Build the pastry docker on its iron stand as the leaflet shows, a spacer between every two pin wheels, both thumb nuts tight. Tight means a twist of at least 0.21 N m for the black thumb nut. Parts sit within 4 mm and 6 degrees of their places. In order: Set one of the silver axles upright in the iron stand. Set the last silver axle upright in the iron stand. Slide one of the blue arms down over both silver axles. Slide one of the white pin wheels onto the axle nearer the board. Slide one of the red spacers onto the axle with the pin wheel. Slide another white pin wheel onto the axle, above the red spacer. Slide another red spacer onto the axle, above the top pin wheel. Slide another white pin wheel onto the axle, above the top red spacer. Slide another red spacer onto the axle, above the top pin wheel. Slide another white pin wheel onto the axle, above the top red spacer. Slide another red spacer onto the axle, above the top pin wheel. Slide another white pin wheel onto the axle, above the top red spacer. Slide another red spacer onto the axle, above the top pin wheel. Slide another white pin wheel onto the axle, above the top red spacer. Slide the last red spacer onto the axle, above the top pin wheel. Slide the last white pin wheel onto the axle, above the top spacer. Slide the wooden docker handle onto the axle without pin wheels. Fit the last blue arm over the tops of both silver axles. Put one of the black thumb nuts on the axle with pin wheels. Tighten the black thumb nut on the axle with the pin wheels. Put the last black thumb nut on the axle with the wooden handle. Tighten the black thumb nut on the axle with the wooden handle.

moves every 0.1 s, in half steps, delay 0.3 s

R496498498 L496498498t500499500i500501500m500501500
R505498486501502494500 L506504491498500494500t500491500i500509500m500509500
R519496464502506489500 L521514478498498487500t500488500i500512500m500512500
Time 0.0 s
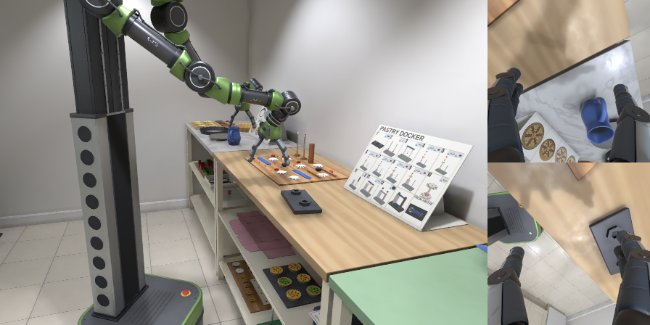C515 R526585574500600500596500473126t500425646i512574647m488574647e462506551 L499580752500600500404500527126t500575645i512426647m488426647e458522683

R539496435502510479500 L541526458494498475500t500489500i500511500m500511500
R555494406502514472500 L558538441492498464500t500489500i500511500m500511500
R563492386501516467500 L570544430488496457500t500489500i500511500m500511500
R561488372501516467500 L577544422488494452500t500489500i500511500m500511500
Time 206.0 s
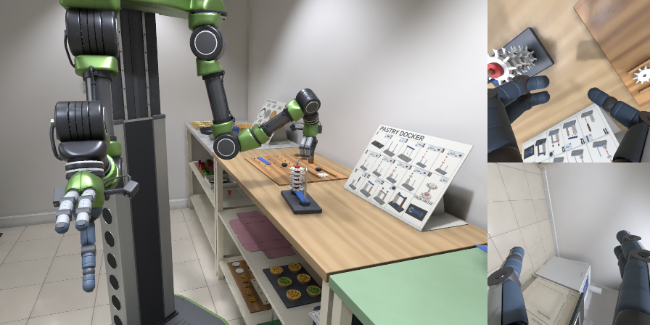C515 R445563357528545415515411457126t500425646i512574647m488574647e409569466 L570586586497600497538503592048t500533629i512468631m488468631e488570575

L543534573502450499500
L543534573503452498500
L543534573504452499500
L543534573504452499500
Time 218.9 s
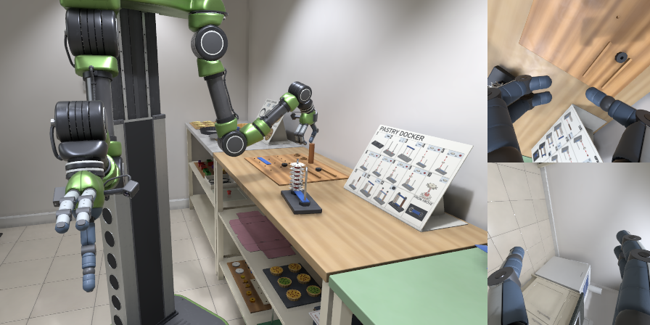C515 R445563357528545415515411457126t500425646i512574647m488574647e409569466 L572578621500600499568501574042t500530630i512471631m488471631e492569585

L541512646502480499500
L541512646503480500500
L541512646503480500500
L542510644502480499500
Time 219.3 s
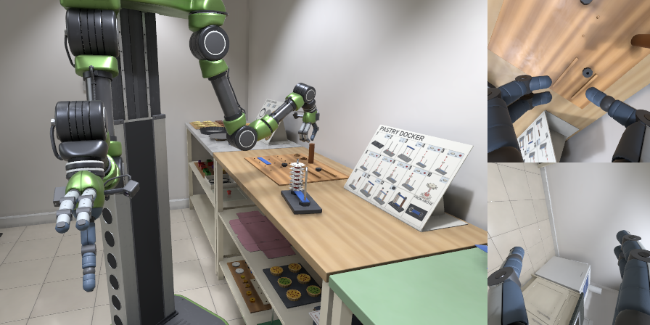C515 R445563357528545415515411457126t500425646i512574647m488574647e409569466 L579581647500600499558501581042t500530630i512471631m488471631e501564594

L541510643502480499500
L540512634503480498500
L532518610503484498500
L523522580503488498500
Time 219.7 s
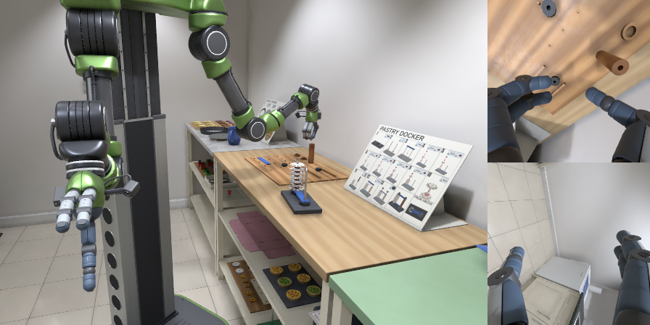C515 R445563357528545415515411457126t500425646i512574647m488574647e409569466 L585582667499600499550501586042t500530630i512471631m488471631e511557606

L513518545
L505510521
hold
hold
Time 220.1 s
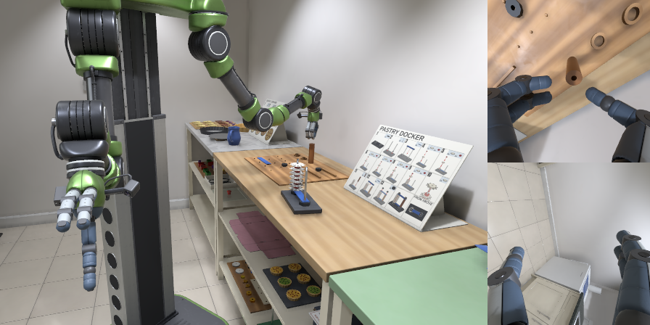C515 R445563358528545415515411457126t500425646i512574647m488574647e409569466 L590586683500600500543500590042t500530630i512471631m488471631e516550614

L497500500500500500500
hold
hold
L499512498
L499528498
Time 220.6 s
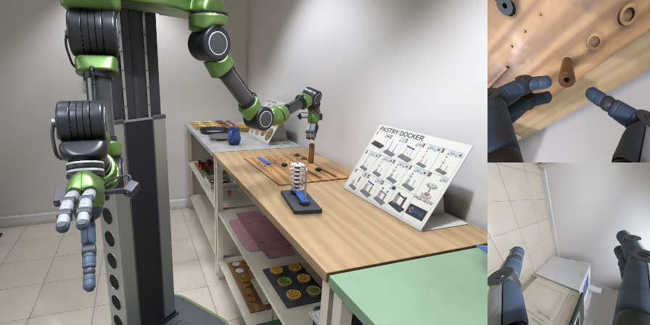C515 R445563357528545415515411457126t500425646i512574647m488574647e409569466 L590586683500600500543500590042t500530630i512471631m488471631e516549615

L498542497
L496548498
L496548498
L496542498
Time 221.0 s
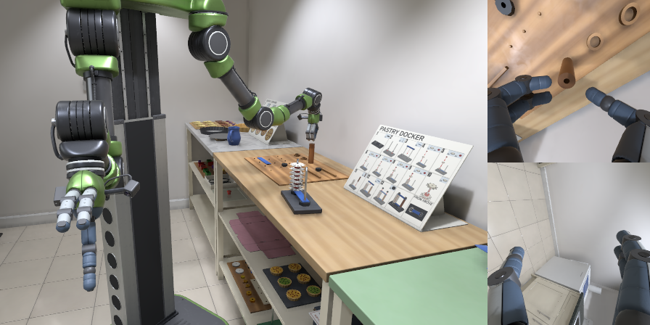C515 R445563357528545415515411457126t500425646i512574647m488574647e409569466 L590589683500600500543500590042t500530630i512471631m488471631e516550614

L496528498
hold
L497504500
hold
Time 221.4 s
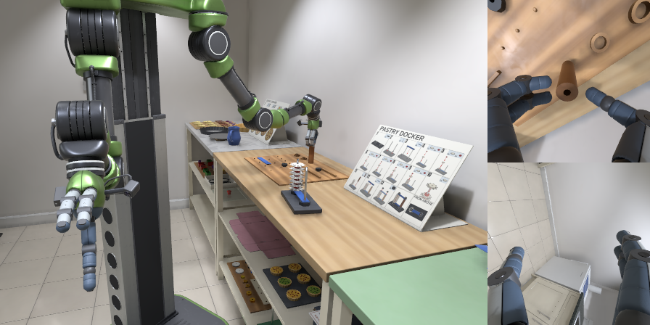C515 R445563357528545415515411457126t500425646i512574647m488574647e409569466 L590596683500600500543500590042t500530630i512471631m488471631e515551613

hold
hold
hold
hold
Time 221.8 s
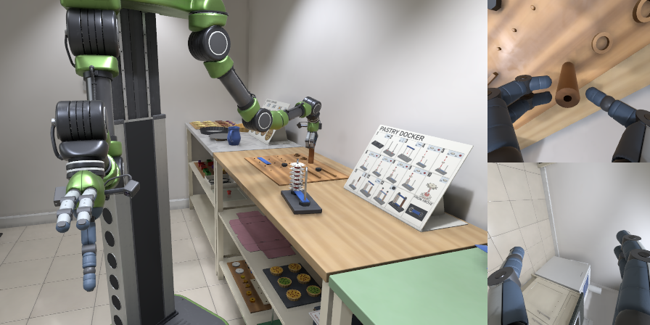C515 R445563357528545415515411457126t500425646i512574647m488574647e409569466 L590598683500600500543500590042t500530630i512471631m488471631e515551613

L496496498
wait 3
Lt500495500i500505500m500504500
Lm500505500
Lt500494500i500505500m500505500
Lt500494500i500505500m500505500
Lt500494500i500505500m500505500
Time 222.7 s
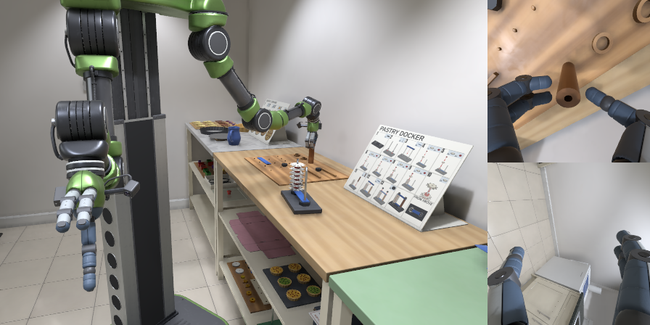C515 R445563357528545415515411457126t500425646i512574647m488574647e409569466 L590598682500600500543500590038t500528630i512473631m488473631e515551613

Lt500494500i500505500m500505500
Lt500494500i500505500m500505500
Lt500494500i500505500m500505500
Lt500498498i500501499m500501499
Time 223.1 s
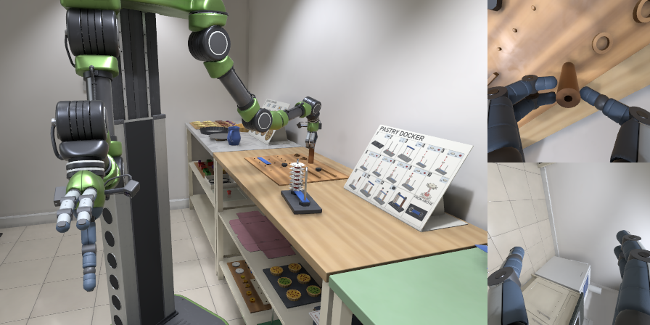C515 R445563357528545415515411457126t500425646i512574647m488574647e409569466 L590598682500600500543500590025t500521630i512479631m488479631e515551613

Lt500497497i500502498m500502498
Lt500495496i500504497m500503498
Lt500494497i500505498m500504498
L497494500
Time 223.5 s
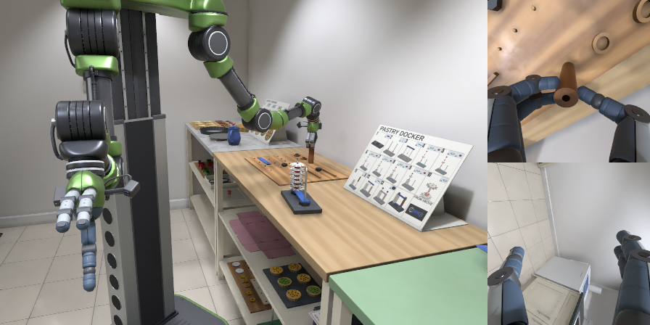C515 R445563357528545415515411457126t500425646i512574647m488574647e409569466 L590598682500600500543500590020t500518630i512481631m488481631e515551613

L497480500
L497462500
L497442500
L497428492
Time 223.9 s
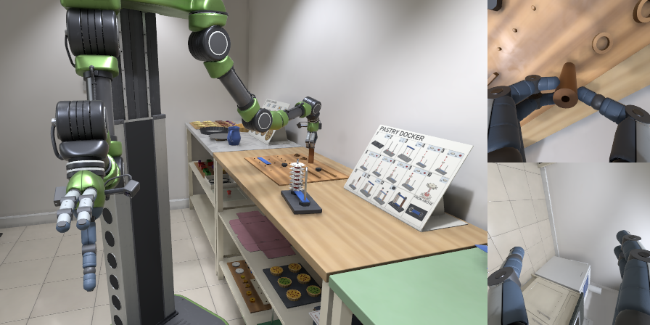C515 R445563357528545415515411457126t500425646i512574647m488574647e409569466 L590597682500600500543500590019t500518629i512481631m488481630e515551613

L490426465500508500500
L481430430500514500500
L471444395502522499500
L465456370500526497500
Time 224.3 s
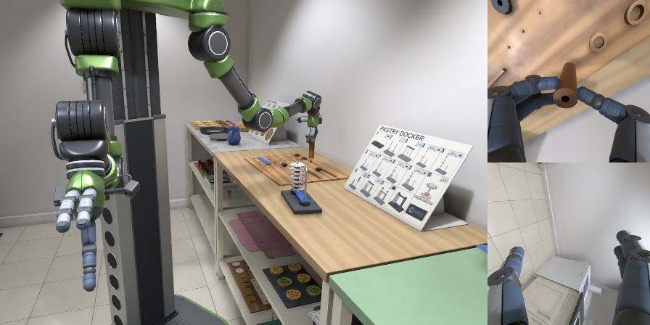C515 R445563357528545415515411457126t500425646i512574647m488574647e409569466 L590588681500600500544500590019t500518629i512481631m488481630e515551613

L463466356500530497500
L461470353499532498500
L461472353500532500500
L463472352500532500500
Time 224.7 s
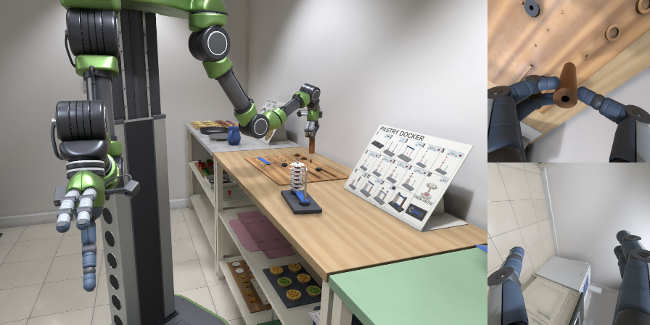C515 R445563357528545415515411457126t500425646i512574647m488574647e409569466 L586580663502600501555498584019t500518629i512481631m488481630e509558604

L463472352500530500500
L463472352500530500500
L463472352499530498500
L463472352499532498500
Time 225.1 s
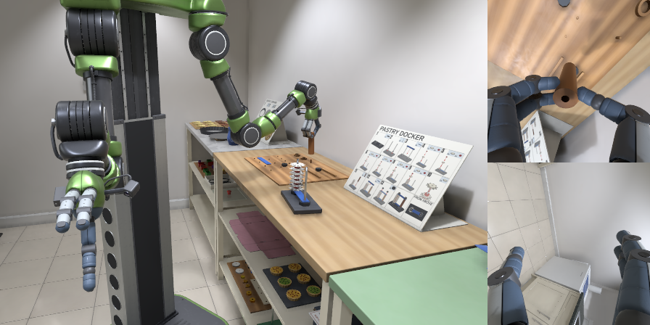C515 R445563357528545415515411457126t500425646i512574647m488574647e409569466 L580575637503600502570497572019t500518629i512481631m488481630e501565593

L463472352497532500500
L463472352498532501500
L461472353500532500500
L462472355500532500500
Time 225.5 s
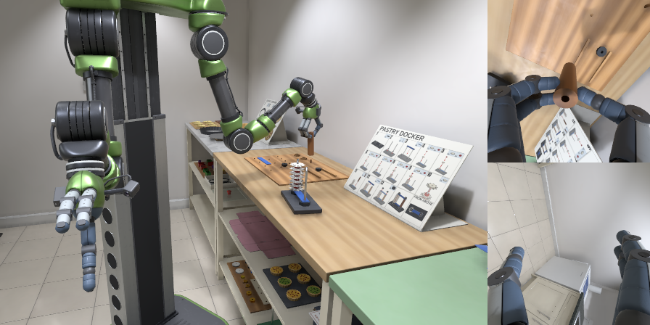C515 R445563357528545415515411457126t500425646i512574647m488574647e409569466 L574571614504600502581496559019t500518629i512481631m488481630e493568584

L464472354499530498500
L464472354499530498500
L463472352499530498500
L464472354500532500500
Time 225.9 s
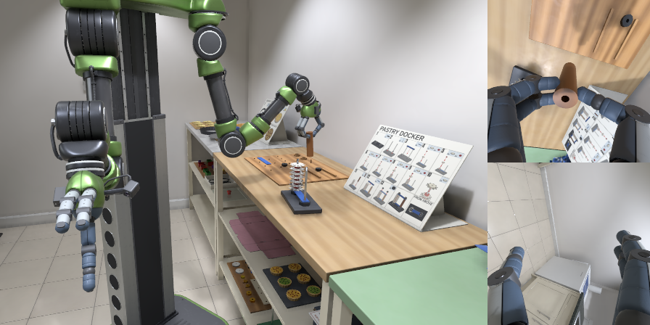C515 R445563357528545415515411457126t500425646i512574647m488574647e409569466 L569566591505600502589495544019t500518629i512481631m488481630e488570578

L464472354500532500500
L464472354499532498500
L464472354499532498500
L464472354497530500500
